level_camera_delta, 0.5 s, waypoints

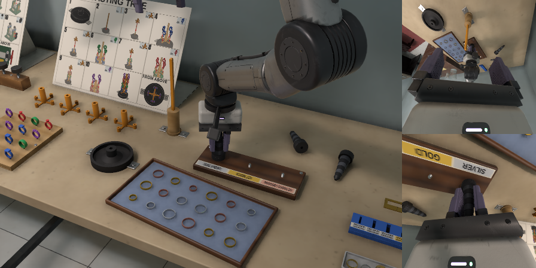R 44 610 835, 0 100 0, -100 0 -2, 20. L -97 350 1042, 10 96 -25, 92 0 38, 94. Base. Camera 670, 0 57 82, 100 0 0

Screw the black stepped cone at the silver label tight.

R499501500500616500480 L500500500 B500500500
